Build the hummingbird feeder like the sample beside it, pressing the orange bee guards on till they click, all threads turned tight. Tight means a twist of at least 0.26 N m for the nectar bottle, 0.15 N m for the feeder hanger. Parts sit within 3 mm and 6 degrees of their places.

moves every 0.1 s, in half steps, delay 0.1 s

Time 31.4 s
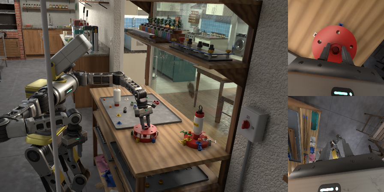C520 R430680503500600500438500422036e365630473 L515686600521595477427499432036e464628672

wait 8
L500504500
L500508500
L500512500
L500518500
L499522501
L500502500
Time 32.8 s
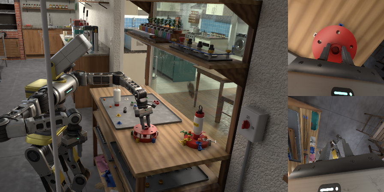C520 R430680503500600500438500422036e365629473 L515686600521595477427500432036e464628672

hold
hold
hold
hold
hold
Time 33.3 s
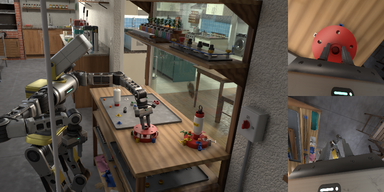C520 R430680503500600500438500422036e365630473 L515686600521595477427500432036e464628672

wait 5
L499504501
L499508501
L499514501
L499518501
L499524501
L499528501
L503502500
L500502500
